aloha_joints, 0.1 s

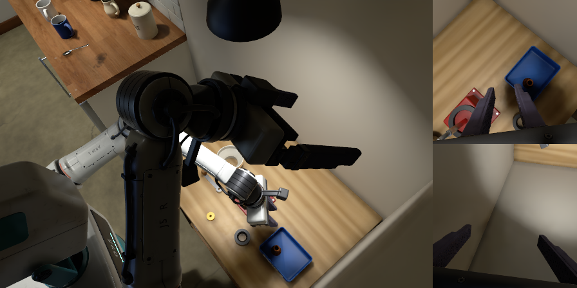R joints 151 3 -100 36 94 -98 26, 554 -142 699, 77 -17 -62, 8 98 -18, 128. L joints 108 0 -110 73 -78 61 37, 547 -93 157, 28 -19 -94, -57 -82 0, 38. Torso joints 398. Base. Camera 325 -302 1092, 20 48 -85, 84 -53 -10
[1.884, -0.008, -1.923, 1.275, -1.367, 1.063, 0.648, 0.30, 2.633, 0.056, -1.739, 0.623, 1.647, -1.708, 0.458, 1.00, 0.398, 0.000, 0.000, 0.000]

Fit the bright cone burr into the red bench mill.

[1.890, 0.073, -1.920, 1.238, -1.338, 1.110, 0.601, 0.30, 2.633, 0.056, -1.739, 0.621, 1.647, -1.708, 0.458, 1.00, 0.398, 0.000, 0.000, 0.000]
